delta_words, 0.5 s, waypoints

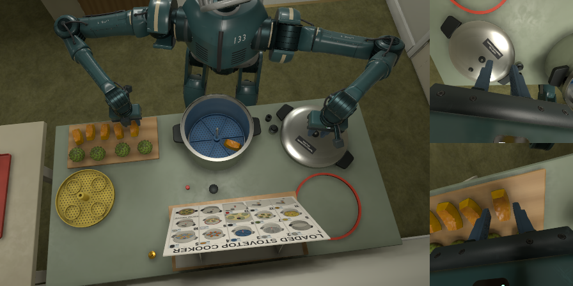R -327 1120 486, -1 100 0, 99 1 12, 42. L 353 942 374, -1 100 0, -99 -1 12, 32. Base. Camera 1962, 1 94 34, 100 -1 0

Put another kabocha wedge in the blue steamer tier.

R down 25 near 1 tipaway 0 L right 0 B500500500
